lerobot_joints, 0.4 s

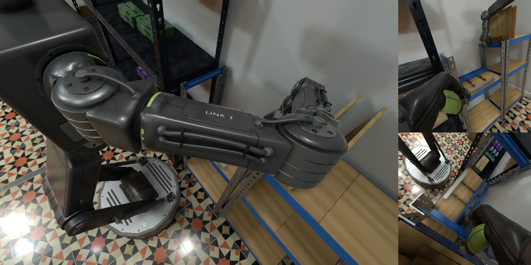R joints 90 57 -110 78 101 -67 -69, 480 -405 283, -2 -50 -87, 6 87 -50, 22, tips 15 21 124, 15 72 125, 7 43 74, -10 40 66, -21 40 59. L joints -44 39 -26 135 9 -16 28, 194 61 224, 12 -57 -81, -89 30 -34, 0, tips 14 -42 123, 22 -51 126, 4 -49 125, -12 -51 122, -28 -53 110. Torso joints 466. Base. Camera 20 -465 828, 41 39 -83, 75 -66 5
{"right_j1.pos": 90.1, "right_j2.pos": 57.5, "right_j3.pos": -110.0, "right_j4.pos": 78.4, "right_j5.pos": 101.2, "right_j6.pos": -67.1, "right_j7.pos": -68.8, "right_grip.pos": 23, "right_thumb_x.pos": 14.9, "right_thumb_y.pos": 20.9, "right_thumb_z.pos": 124.0, "right_index_x.pos": 15.2, "right_index_y.pos": 72.2, "right_index_z.pos": 125.3, "right_middle_x.pos": 6.6, "right_middle_y.pos": 43.4, "right_middle_z.pos": 73.7, "right_ring_x.pos": -10.2, "right_ring_y.pos": 40.0, "right_ring_z.pos": 66.1, "right_little_x.pos": -21.3, "right_little_y.pos": 39.6, "right_little_z.pos": 59.0, "left_j1.pos": -44.0, "left_j2.pos": 38.8, "left_j3.pos": -25.8, "left_j4.pos": 135.0, "left_j5.pos": 9.2, "left_j6.pos": -15.8, "left_j7.pos": 28.2, "left_grip.pos": 0, "left_thumb_x.pos": 14.3, "left_thumb_y.pos": -42.1, "left_thumb_z.pos": 123.2, "left_index_x.pos": 21.7, "left_index_y.pos": -51.3, "left_index_z.pos": 125.6, "left_middle_x.pos": 4.3, "left_middle_y.pos": -49.3, "left_middle_z.pos": 125.0, "left_ring_x.pos": -12.3, "left_ring_y.pos": -50.9, "left_ring_z.pos": 121.7, "left_little_x.pos": -27.6, "left_little_y.pos": -52.9, "left_little_z.pos": 109.6, "t1.pos": 466.0, "forward.pos": 0.0, "left.pos": 0.0, "turn_left.pos": 0.0}

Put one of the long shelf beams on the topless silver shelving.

{"right_j1.pos": 93.6, "right_j2.pos": 58.1, "right_j3.pos": -111.3, "right_j4.pos": 80.1, "right_j5.pos": 102.1, "right_j6.pos": -68.7, "right_j7.pos": -67.6, "right_grip.pos": 23, "right_thumb_x.pos": 14.8, "right_thumb_y.pos": 21.0, "right_thumb_z.pos": 124.0, "right_index_x.pos": 15.9, "right_index_y.pos": 72.0, "right_index_z.pos": 125.3, "right_middle_x.pos": 6.6, "right_middle_y.pos": 43.5, "right_middle_z.pos": 73.7, "right_ring_x.pos": -10.2, "right_ring_y.pos": 40.0, "right_ring_z.pos": 66.1, "right_little_x.pos": -21.5, "right_little_y.pos": 38.7, "right_little_z.pos": 59.6, "left_j1.pos": -44.0, "left_j2.pos": 38.8, "left_j3.pos": -25.8, "left_j4.pos": 135.1, "left_j5.pos": 9.1, "left_j6.pos": -15.9, "left_j7.pos": 28.2, "left_grip.pos": 0, "left_thumb_x.pos": 14.5, "left_thumb_y.pos": -44.0, "left_thumb_z.pos": 122.4, "left_index_x.pos": 21.6, "left_index_y.pos": -49.0, "left_index_z.pos": 125.5, "left_middle_x.pos": 4.4, "left_middle_y.pos": -48.8, "left_middle_z.pos": 124.8, "left_ring_x.pos": -12.3, "left_ring_y.pos": -51.4, "left_ring_z.pos": 121.7, "left_little_x.pos": -27.6, "left_little_y.pos": -52.8, "left_little_z.pos": 109.7, "t1.pos": 465.5, "forward.pos": -0.1, "left.pos": 0.0, "turn_left.pos": 0.0}
